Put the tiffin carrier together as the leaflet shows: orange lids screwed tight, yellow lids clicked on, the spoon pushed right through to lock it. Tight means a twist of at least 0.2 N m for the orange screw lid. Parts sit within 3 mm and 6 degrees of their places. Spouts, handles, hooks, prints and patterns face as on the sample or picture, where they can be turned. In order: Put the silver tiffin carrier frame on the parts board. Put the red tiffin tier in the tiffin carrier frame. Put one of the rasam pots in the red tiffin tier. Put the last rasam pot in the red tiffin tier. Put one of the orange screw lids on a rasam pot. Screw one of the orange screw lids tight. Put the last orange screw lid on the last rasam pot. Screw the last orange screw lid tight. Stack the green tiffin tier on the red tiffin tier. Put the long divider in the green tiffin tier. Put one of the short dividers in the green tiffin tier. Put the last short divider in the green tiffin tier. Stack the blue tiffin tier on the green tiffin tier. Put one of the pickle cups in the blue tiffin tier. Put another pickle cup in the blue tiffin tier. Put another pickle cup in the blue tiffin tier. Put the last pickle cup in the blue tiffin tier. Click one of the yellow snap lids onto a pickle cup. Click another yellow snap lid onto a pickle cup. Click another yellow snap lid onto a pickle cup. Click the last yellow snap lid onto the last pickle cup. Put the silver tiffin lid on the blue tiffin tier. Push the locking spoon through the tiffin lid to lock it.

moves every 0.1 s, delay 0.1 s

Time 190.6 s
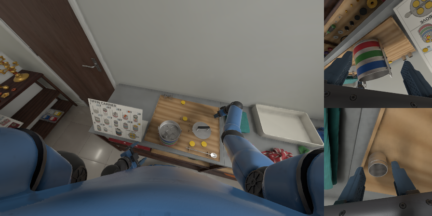C556 R625714370493597523404500472051e589633292 L470677288536574557453462579094e457617177

R500507500
hold
hold
R500500499500501500460
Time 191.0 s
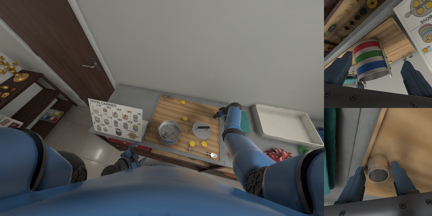C556 R625717370493597523404500471051e590631294 L470677288536574557453462579094e457617177

R500500499500500500460
R500500500500500500460
hold
R500500500500500500461
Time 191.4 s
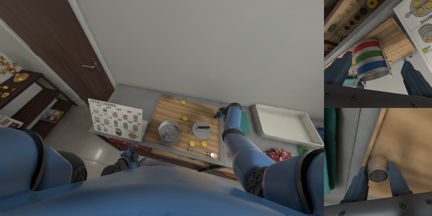C556 R625717370493597523404500472039e589631293 L470677288536574557453462579094e457617177

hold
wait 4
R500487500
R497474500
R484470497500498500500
